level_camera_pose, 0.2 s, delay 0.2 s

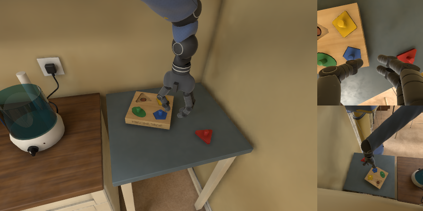R 87 456 491, 0 100 1, 93 1 -37, 35, tips 0 -29 177, 15 28 178, -15 28 178. Base. Camera 551, 3 67 74, 100 -5 0
R522614373500600501593501463035t500500500i500500500m500500500 B500500500

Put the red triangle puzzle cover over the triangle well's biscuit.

R544616363500600500597500476034t500500499i500501501
